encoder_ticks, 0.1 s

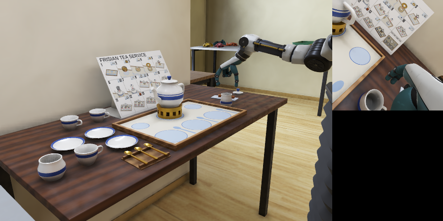R joints 30 49 69 49 -65 -9, 520 -599 117, 0 0 -100, 99 -14 0, 76, tips 15 1 125, 24 92 125, 6 92 125, -10 40 66, -22 39 59. Torso joints 330. Base. Camera 278 740 396, 37 -88 -30, -92 -39 -2
2384,2605,2830,2602,1303,1951,76,15,1,125,24,92,125,6,92,125,-10,40,66,-22,39,59,330,0,0,2048

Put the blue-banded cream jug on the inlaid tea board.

2376,2585,2797,2595,1339,1929,76,15,1,125,23,92,125,6,92,125,-10,40,66,-22,39,59,330,0,0,2048
